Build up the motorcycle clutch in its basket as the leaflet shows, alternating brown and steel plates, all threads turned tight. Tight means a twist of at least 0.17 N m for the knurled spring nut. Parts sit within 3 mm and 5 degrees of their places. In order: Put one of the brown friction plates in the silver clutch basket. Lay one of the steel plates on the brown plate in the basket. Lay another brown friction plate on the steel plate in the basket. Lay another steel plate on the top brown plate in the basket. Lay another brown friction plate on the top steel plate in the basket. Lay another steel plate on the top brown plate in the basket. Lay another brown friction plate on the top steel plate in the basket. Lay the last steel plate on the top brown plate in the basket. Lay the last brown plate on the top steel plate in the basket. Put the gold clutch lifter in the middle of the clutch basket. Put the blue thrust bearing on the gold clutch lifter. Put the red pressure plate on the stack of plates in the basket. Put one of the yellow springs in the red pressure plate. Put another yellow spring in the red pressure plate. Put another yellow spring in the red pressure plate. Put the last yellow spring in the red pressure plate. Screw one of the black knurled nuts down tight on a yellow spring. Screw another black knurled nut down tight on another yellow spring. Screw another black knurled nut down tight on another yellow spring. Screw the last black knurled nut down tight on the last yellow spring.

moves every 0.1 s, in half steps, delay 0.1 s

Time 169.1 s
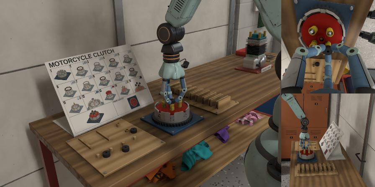C521 R525597479500600500516500401017t500484646i514508646m484509646e563466440

R497500499500612500500
R497502499501612502500t499509496m514490491
R498502501501612502500t499509496m515489491
R496500502500614500500t499509496i487497495m514490492
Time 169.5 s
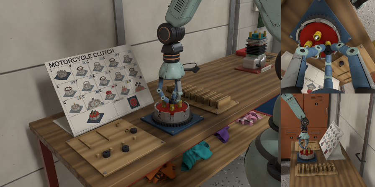C521 R525597479500600500437500423017t500484646i515507646m485509646e563466440

R496500502500612500500
R498502501500612500500
R498502501500612500500
R499502503500612500500
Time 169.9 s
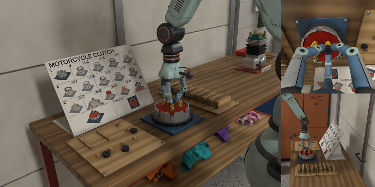C521 R525597478500600500400500497017t500484646i515507646m485509646e563466440

R499502503500612500500
R499502503500612500500
R501502502502612499500t499509496i487498494m513489492
R501502502502612499500
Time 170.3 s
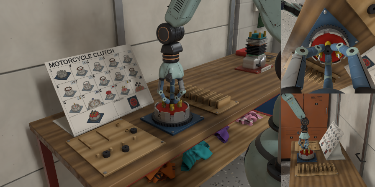C521 R524597478500600500432500573017t500484646i515507646m485509646e563466440

R501502502500612500500
R501502502500614500500
R503502501500612500500
R503502501500612500500
